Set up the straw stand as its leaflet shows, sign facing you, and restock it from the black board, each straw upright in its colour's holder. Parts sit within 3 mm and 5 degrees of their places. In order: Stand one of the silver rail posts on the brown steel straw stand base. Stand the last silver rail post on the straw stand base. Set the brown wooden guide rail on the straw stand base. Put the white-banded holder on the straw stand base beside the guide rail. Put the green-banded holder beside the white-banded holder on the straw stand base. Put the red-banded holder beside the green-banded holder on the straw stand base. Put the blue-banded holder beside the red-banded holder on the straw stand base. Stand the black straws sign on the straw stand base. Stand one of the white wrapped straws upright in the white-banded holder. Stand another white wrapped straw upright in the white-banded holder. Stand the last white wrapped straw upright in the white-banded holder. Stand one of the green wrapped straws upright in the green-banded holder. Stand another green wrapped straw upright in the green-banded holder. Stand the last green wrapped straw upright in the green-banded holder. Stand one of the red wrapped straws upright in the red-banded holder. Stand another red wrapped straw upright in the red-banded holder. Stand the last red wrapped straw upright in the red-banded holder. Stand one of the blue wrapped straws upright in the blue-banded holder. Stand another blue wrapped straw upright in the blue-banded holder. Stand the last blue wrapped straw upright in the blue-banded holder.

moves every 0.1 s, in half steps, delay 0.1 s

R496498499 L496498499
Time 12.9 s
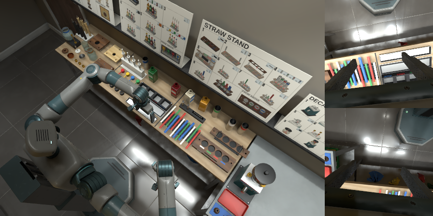C563 R502803293500600500425500567128e497768215 L468817395500600500425500566128e394757437

E509491
E529470
L497498501 E548450
L497498501 E553445
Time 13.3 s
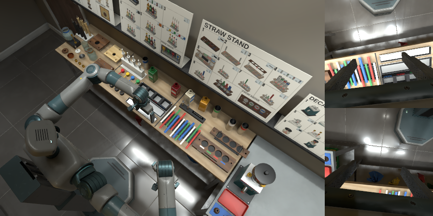C563 R502803293500600500425500567128e497768215 L468817395500600500425500566128e394757437

R497498501 E539460
hold
hold
hold
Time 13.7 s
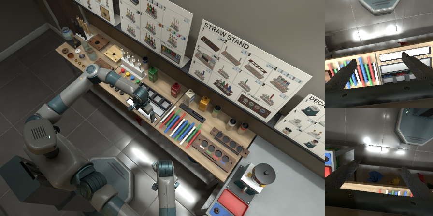C563 R502803293500600500425500567128e497768215 L468817395500600500425500566128e394757437

hold
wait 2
B501499500
B504494499
B510486497
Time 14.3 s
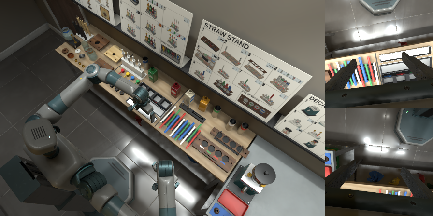C563 R502803293500600500425500567128e497768215 L468816395500600500425500566128e395757437

B517476495
B524467494
B530459493
B534453491
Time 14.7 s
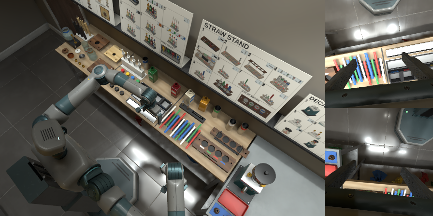C563 R515803289500600500426500568128e507768212 L483817392500600500426500568128e407758435

B537448490
B539445490
B539444490
B539445490
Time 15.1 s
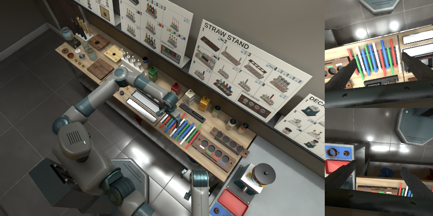C563 R541803282500600500428500570128e530768205 L512817385500600500428500570128e437757431

B537448490
B534453491
B529460492
B524467494
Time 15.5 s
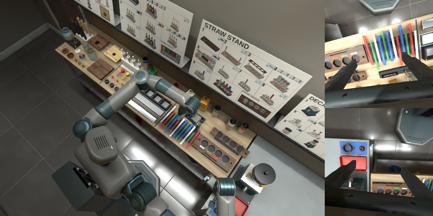C563 R567803274500600500430500572128e554768197 L541817378499600500430500572128e466757425

B517476495
B511485497
hold
hold
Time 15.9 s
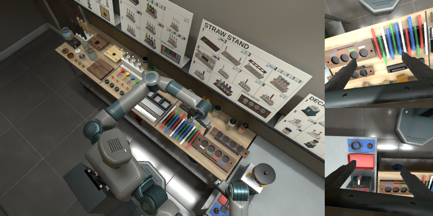C563 R577803270500600500431500572128e566768193 L552817374499600500431500572128e481757423

hold
hold
hold
hold
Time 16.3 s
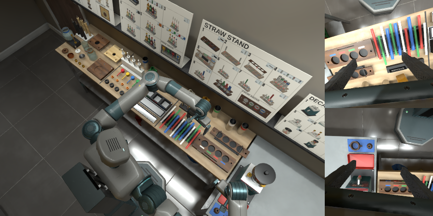C563 R576802270500600500431500572128e566768193 L551816375500600500431500572128e482757422

hold
hold
hold
E512509
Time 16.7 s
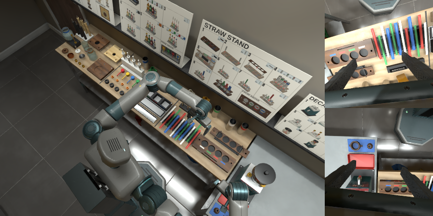C563 R577803270500600500431500572128e566768193 L552817375500600500431500572128e482757422

E536527
E564548
E579559
E573553
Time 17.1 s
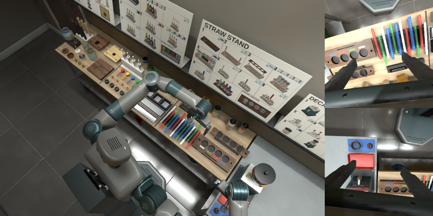C563 R577803270500600500431500572128e566768193 L552817375500600500431500572128e482757422

E548535
R497498500
hold
hold
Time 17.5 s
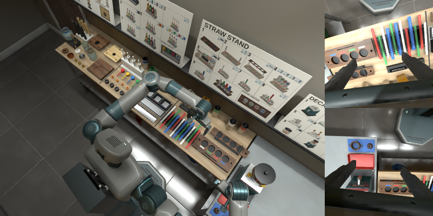C563 R577803270500600500431500572128e566768193 L552817375500600500431500572128e482757422

hold
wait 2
R489506530502502499500 L474500522500494500500
R479514565502504499487 L451502547502486499485
R467526609502508496500 L417504581502476499500
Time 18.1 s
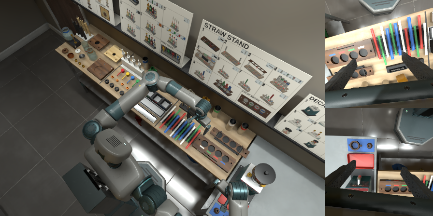C563 R576803272500600501431500573128e566767193 L551817376500600500430500571128e481757423

R459532643502510496473 L392506608503468497466
R453538664503510495500e565398626 L375506622504464499500
R449542672505510496482e565398650 L369506627504462499480
R448542673506512495500e559404668 L368506629504462499500
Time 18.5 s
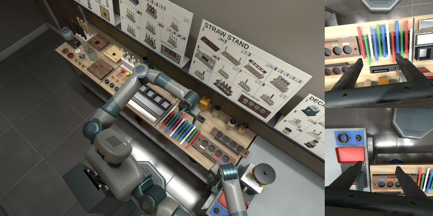C563 R571808293503600500435501576082e574755206 L535818392501600502419500559078e467758436

R448544673506512495482e554418680 L368506629503462500478
R449544675506512495500e544432696 L366506630504462502500
R448544676506512495490e534446703 L366506630504460502500
R449544678507512496500e521460706 L366506630506460500500
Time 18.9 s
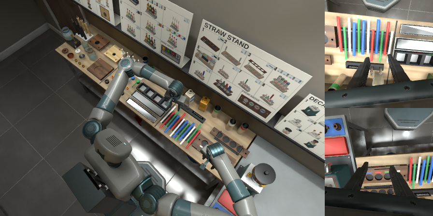C563 R564815320506600502440502580050e583740234 L515819412501600504409499541050e443759449

R448544676507512496500e508474706 L365506628504460499500
R449542678509512495500e495486707 L367506627504462499500
R449542678508512494500e484496703 L367506627504462499500
R451542676508512494500e473506699 L368506629504462499500
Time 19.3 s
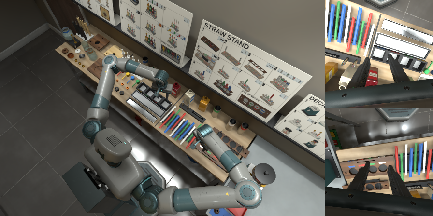C563 R557822347508600503446502584050e586734266 L495820433501600507402499521050e418761456

R451544676506510495500e462516693 L369506627506462500500
R452544675506510495500e453524685 L379506617506464500500
R452544675506512495500e443532677 L394506601506468500500
R452544675506512495500e434538669 L419502577504476499500
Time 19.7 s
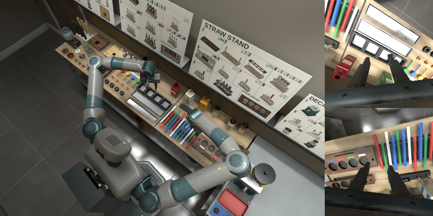C563 R549829375511599505451502587050e581735296 L475822453500600509400500501050e394763457

R454542674508512494500e425546664 L440500553503482500500
R454542674508512494500e415550656 L465500530
R454542674508512494500e407558650
R454544674508512494500e396566646
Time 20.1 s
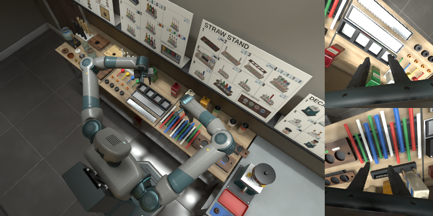C563 R542837402514599506457501590050e570741323 L466822462499600510400500491050e382765456

R457544671508512494500e387570639
R459542656506510495500
R466540636506510495500 L500496497
R473532604505508496500
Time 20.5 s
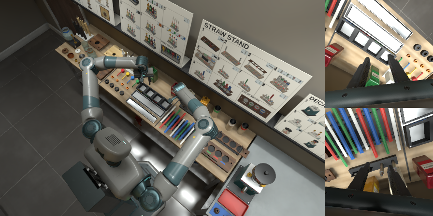C563 R535844428517598506462501593050e553751344 L465822462499599510400500491050e382765456

R483524572
R491512542
R498506520503502497500
hold
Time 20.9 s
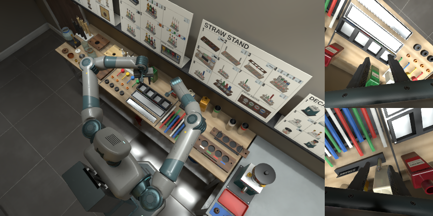C563 R532848440519598506465500594050e541759355 L466822462499599510400500491050e382765456

R500498500
hold
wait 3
R502496493 L499496496
L500496494
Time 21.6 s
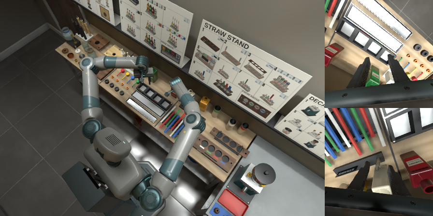C563 R532848441520598507466500594050e540760356 L466822462499599510400500491050e382765456

hold
L500496494
R500496497
hold
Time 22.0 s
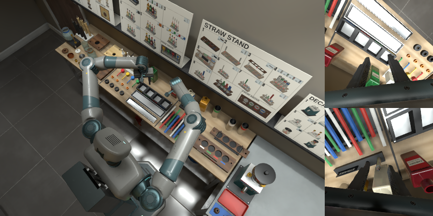C563 R532848440520598507466500594050e541759355 L466822462499599510400500491050e382765456

hold
R493520495500500503491
R492544494497500505482
R496564495497500508500
R504568499
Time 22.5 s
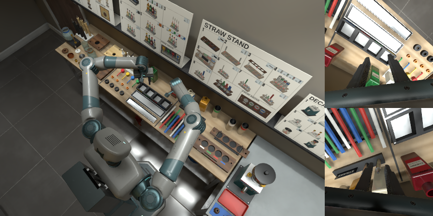C563 R532852440518598506466500594032e541761355 L466822462499599510400500491050e382765456

R513556502500500506500
R515542503
R514524501
R508510501500500500500
